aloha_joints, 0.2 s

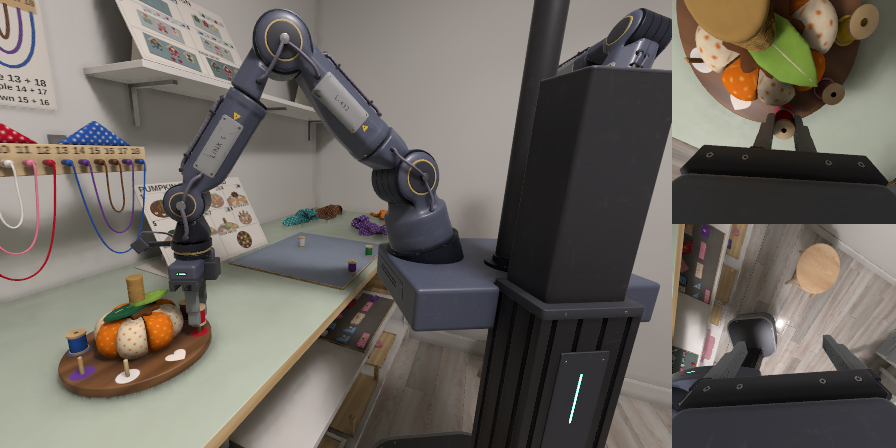R joints 9 7 -2 88 -20 82 -8, 407 -367 372, 0 0 -100, 0 -100 0, 110. L joints 107 30 11 98 -5 32 -7, -3 621 60, 0 0 -100, 100 -3 0, 25. Torso joints 577. Base. Camera -573 421 378, 97 -12 -23, -11 -99 3
[1.873, 0.524, 0.197, 1.715, -0.085, 0.563, -0.118, 0.23, 0.153, 0.125, -0.035, 1.533, -0.343, 1.425, -0.148, 1.00, 0.577, 0.000, 0.000, 0.000]

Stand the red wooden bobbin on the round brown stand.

[1.864, 0.556, 0.189, 1.708, -0.090, 0.539, -0.114, 0.00, 0.153, 0.125, -0.035, 1.533, -0.343, 1.425, -0.148, 1.00, 0.577, 0.000, 0.000, 0.000]
